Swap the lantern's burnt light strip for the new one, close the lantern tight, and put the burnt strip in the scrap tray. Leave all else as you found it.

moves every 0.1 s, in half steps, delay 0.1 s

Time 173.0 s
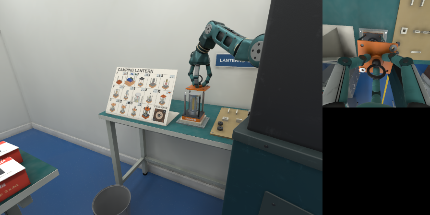C521 R543544443500600499558499418032t500476652i521512652m479512652e576503370

R489514506
R498508502
hold
hold
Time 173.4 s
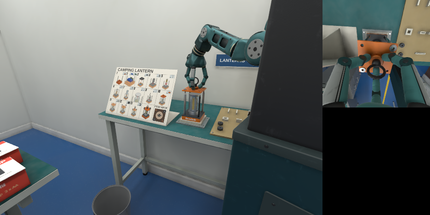C521 R541546444500600500558500418032t500476652i521512652m479512652e576502370

hold
R502502500500498500500
R504502501500496500500
R504504501500496500500
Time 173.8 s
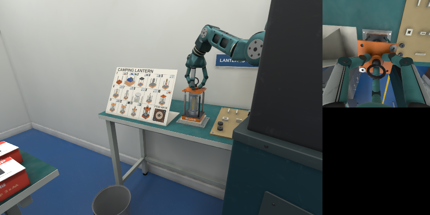C521 R542546445500600500559500419032t500476652i521512652m479512652e576502370

R502506500
R500508498
R500510498
R500510500i485490492m515491493
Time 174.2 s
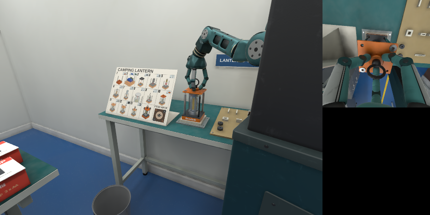C521 R542548445500600500560500420032t500476652i521512652m479512652e576503370

R500510500
R500510500i485490492m515491493
R500510500i485490492m515491493
Ri485490492m515491493
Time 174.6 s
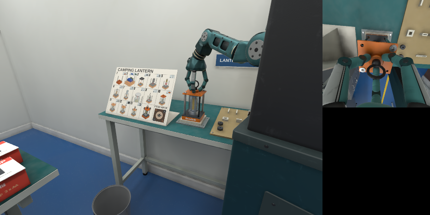C521 R542550445500600500560500420032t500476652i521512652m479512652e576503370

Ri485490493m515490493
Ri485490493m515490493
Ri485490493m515490493
Rt500509497i489492495m511493495
Rt500503499i496497499m504497499
R500502500t500499500i501500500m499500500
Rt500499500
R500500500t500498500i501501500m499501500
R500490500t500498500i502501500m498501500
R500476500t500497500i503501500m497502500
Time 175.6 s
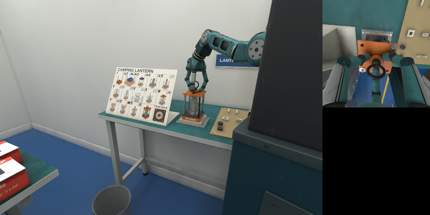C521 R542550445500600500560500420037t500473652i523513652m477513652e576503370

R500454500t500499500m498501500
R503436496t500499500i502501500m498501500
R508428489500498500500t500499500
R518432479500492500500
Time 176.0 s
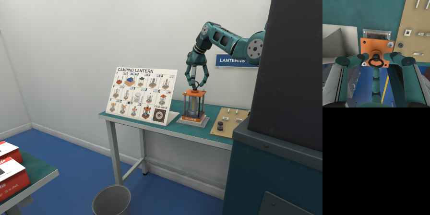C521 R542539444500600500560500420042t500471652i525515652m475515652e576502371

R537460454500484500500t500499500
R555492430498480500500
R563510422498476500500
R562518426498474500500
